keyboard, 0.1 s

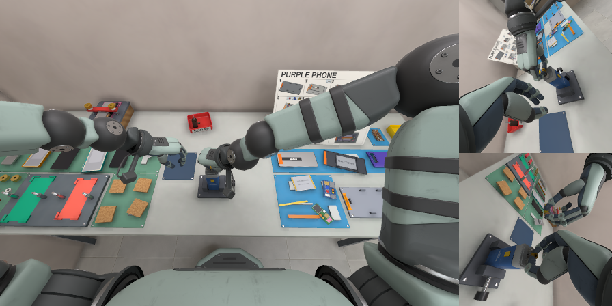R -55 480 276, 5 98 21, -92 -4 39, 0, tips 15 30 90, 16 47 90, 5 38 54, -8 36 48. L -159 441 269, 0 100 1, -87 1 -49, 12, tips 13 -27 105, 20 -52 105, 6 -52 106, -8 -34 55. Base. Head 0 55. Camera 622, 0 82 57, 100 0 0

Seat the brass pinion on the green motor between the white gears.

R> s1
